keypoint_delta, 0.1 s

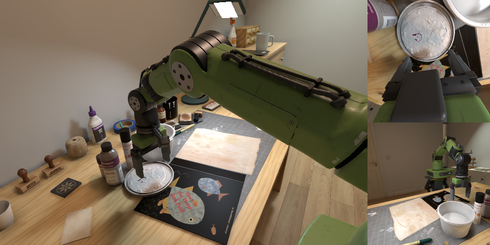R -119 419 525, -1 100 1, 71 0 71, 94. Camera 499, -3 46 89, 100 6 0

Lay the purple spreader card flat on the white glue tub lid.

R516472484501499500501499500
